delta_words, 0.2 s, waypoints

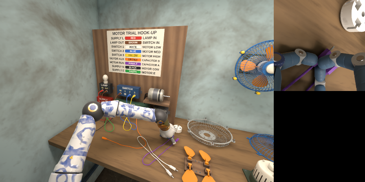R 231 537 638, 42 83 36, 88 -29 -36, 4, tips 0 -12 133, 6 3 129, -10 7 133. Base. Camera 547, 1 33 94, 100 -2 0

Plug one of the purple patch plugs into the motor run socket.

R up 14 tipaway 0 close 4t500504497i500500501m504496496 B500500500
